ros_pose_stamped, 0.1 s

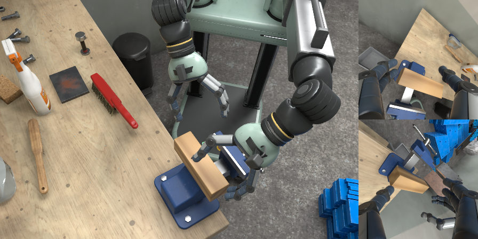R 650 -24 1145, 41 42 -81, -9 90 42, 100, tips 0 -59 145, 12 58 147, -12 58 147. L 799 41 1148, 37 -57 -74, -40 -81 42, 85, tips 0 52 146, 12 -50 147, -12 -50 147. Camera 1088 35 1746, -55 -14 -82, -25 97 1
right_pose: {position: {x: 0.6496, y: -0.0238, z: 1.1446}, orientation: {x: 0.001, y: 0.951, z: 0.220, w: 0.217}}
right_gripper: {position: 0.1002}
right_thumb: {thumb_x: 0.0000, thumb_y: -0.0595, thumb_z: 0.1453}
right_index: {index_x: 0.0115, index_y: 0.0578, index_z: 0.1466}
right_middle: {middle_x: -0.0115, middle_y: 0.0579, middle_z: 0.1466}
left_pose: {position: {x: 0.7992, y: 0.0407, z: 1.1482}, orientation: {x: 0.920, y: -0.146, z: 0.244, w: 0.269}}
left_gripper: {position: 0.0846}
left_thumb: {thumb_x: 0.0000, thumb_y: 0.0516, thumb_z: 0.1458}
left_index: {index_x: 0.0115, index_y: -0.0500, index_z: 0.1468}
left_middle: {middle_x: -0.0115, middle_y: -0.0500, middle_z: 0.1468}

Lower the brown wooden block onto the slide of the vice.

right_pose: {position: {x: 0.6499, y: -0.0237, z: 1.1391}, orientation: {x: 0.001, y: 0.951, z: 0.220, w: 0.217}}
right_gripper: {position: 0.1006}
right_index: {index_x: 0.0115, index_y: 0.0583, index_z: 0.1464}
right_middle: {middle_x: -0.0115, middle_y: 0.0584, middle_z: 0.1464}
left_pose: {position: {x: 0.7990, y: 0.0405, z: 1.1427}, orientation: {x: 0.920, y: -0.146, z: 0.244, w: 0.269}}
left_gripper: {position: 0.0849}
left_thumb: {thumb_x: 0.0000, thumb_y: 0.0517, thumb_z: 0.1460}
left_index: {index_x: 0.0115, index_y: -0.0502, index_z: 0.1467}
left_middle: {middle_x: -0.0115, middle_y: -0.0502, middle_z: 0.1467}
